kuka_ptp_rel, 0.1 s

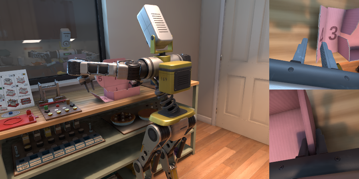R joints 77 34 -92 107 47 -77 78, 509 -104 24, 52 0 -85, 0 -100 1, 9. L joints 104 62 -107 92 108 -70 18, 495 295 106, 15 -29 -94, -17 -95 27, 30. Torso joints 417. Base. Camera -765 779 453, 79 -55 -27, -58 -81 -4

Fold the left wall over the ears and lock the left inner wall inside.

R: PTP_REL {A1 0.01, A2 -0.05, A3 0.00, A4 -0.03, A5 0.01, A6 -0.03, A7 0.00}
R: GRIP(7.8)
L: PTP_REL {A1 -1.55, A2 0.99, A3 -0.21, A4 0.23, A5 -0.63, A6 2.24, A7 1.65}
